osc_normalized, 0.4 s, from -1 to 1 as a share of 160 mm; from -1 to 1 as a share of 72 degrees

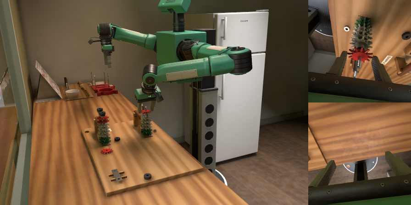R 494 -86 310, 0 0 -100, 0 -100 0, 110. L 411 407 155, 1 -45 -89, 100 5 -1, 55. Base. Camera 768 1620 580, -30 -91 -30, -94 33 -4

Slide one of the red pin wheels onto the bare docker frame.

[0.000, 0.000, 0.000, 0.000, 0.000, 0.000, -1.00, 0.001, 0.002, -0.057, -0.002, 0.002, -0.001, -0.27, 0.000, 0.000, 0.000]
